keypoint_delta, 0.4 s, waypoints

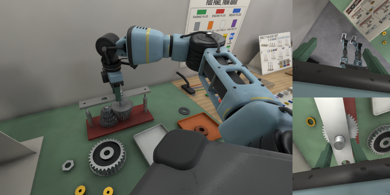R -127 335 484, 0 100 1, 40 1 -92, 44. L -414 94 -107, 0 100 0, 59 0 81, 110. Base. Head -54 36. Camera 493, 0 58 81, 100 0 0

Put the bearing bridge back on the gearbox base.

R499509500504500490497500509 L500500500 B500500500 E500500
